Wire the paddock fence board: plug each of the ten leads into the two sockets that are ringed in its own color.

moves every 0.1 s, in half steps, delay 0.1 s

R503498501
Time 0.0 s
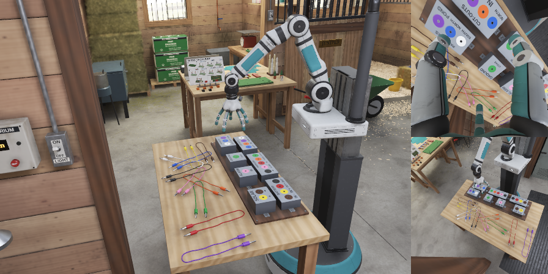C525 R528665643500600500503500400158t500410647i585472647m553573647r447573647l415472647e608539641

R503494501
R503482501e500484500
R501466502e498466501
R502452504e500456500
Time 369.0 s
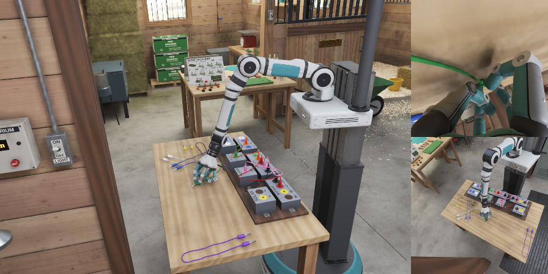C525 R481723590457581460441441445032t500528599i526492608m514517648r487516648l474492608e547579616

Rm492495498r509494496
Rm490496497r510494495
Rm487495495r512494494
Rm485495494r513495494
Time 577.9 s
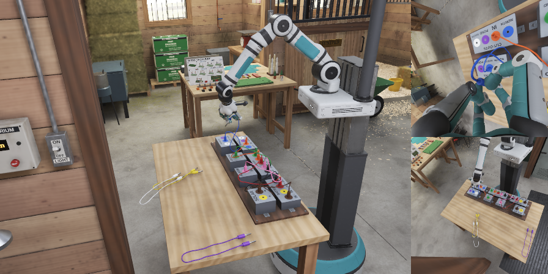C525 R529664663517584551419541458026t500528599i526491608m513512647r488513648l474492609e588537641

R586498491512484467500
R583506490512486467500
R580518489512486467500
R559542494512484467500
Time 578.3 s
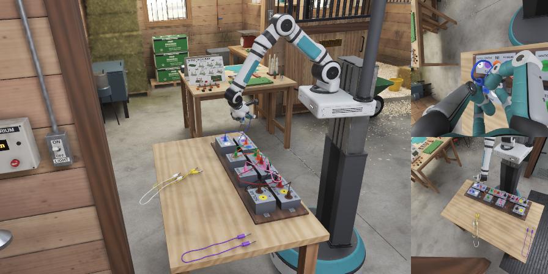C525 R550666660531572562440566454026t500528599i526491608m513512647r488513648l474492609e588538634

R530568498512484467500
R508584499512486468500
R500586500511486471500
R501578502506490480500
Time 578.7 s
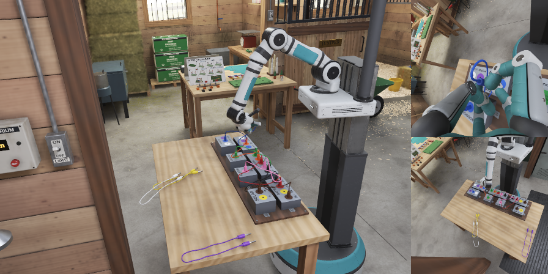C525 R553682660539557572463582456026t500528599i526491608m513512647r488513648l474492609e576557628

R503566503
R503548503
R503530503
R503516501
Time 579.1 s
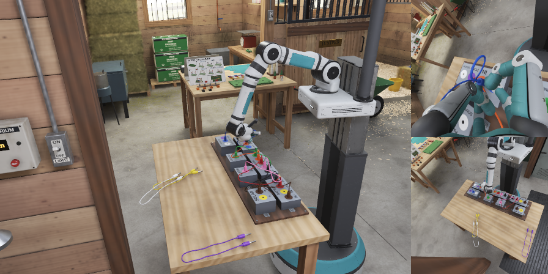C525 R553693660540554574467584456026t500528599i526491608m513512647r488513648l474492609e572567626

hold
hold
R501498502
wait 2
R501500502497500503500
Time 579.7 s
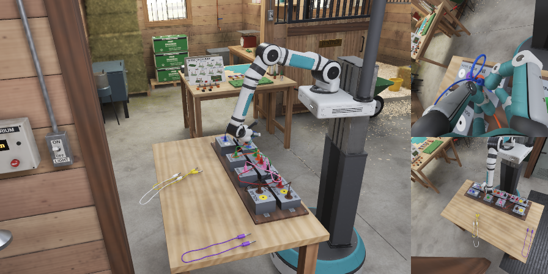C525 R553694660540555574467583456026t500528599i526491608m513512647r488513648l474492609e572568626

R501502502
R501504502
R501506502
R501508502
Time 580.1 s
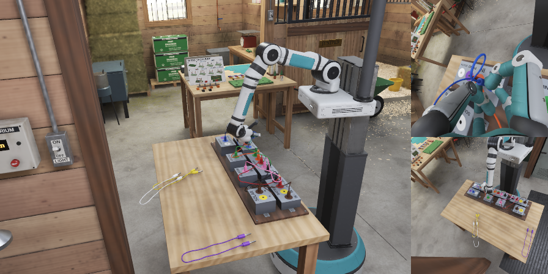C525 R553695660539556573466582455026t500528599i526491608m513512647r488513648l474492609e572568626

R503510501
R503512501
R501508502
hold
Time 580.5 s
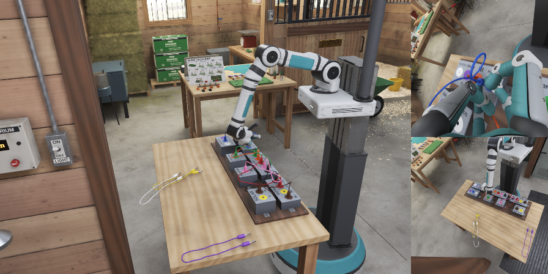C525 R553698660539556573466582455026t500528599i526491608m513512647r488513648l474492609e571570626

hold
Rm495500498r505500498
Rm503505500r497505500
hold
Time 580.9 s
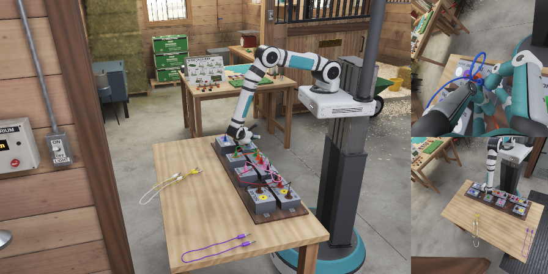C525 R553698660539556573466582455027t500528599i526491608m513512647r487513647l474492609e571571626

Rt500500501m503505500r497505500
R503500501m503505500r497505500
Rm503505499r497505499
Rm502506499r498505499
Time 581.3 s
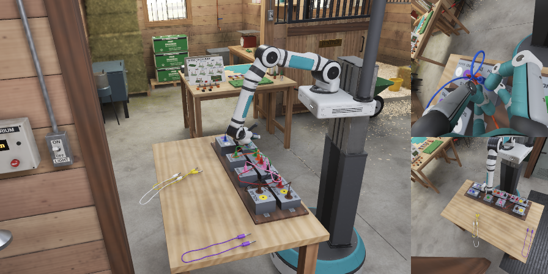C525 R553698660539556573466582455034t500528600i526491608m516517647r484518647l474492609e571571626

Rm502507500r498506500
Rt500500499m503508501r497507500
hold
hold
